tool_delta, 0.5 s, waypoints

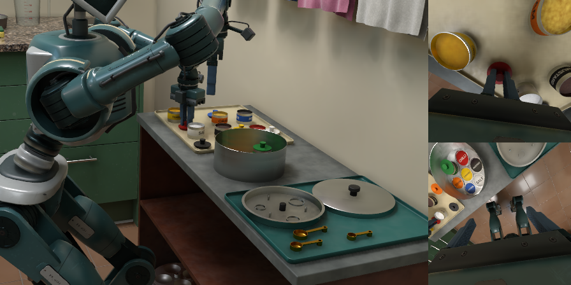R 17 402 1508, 0 100 0, -1 0 -100, 110. L -52 656 1943, 1 100 0, 78 -1 -63, 16. Base. Camera 1441, 2 35 94, 100 -6 0

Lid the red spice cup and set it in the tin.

R500500500 L511524449500500500484 B500500500
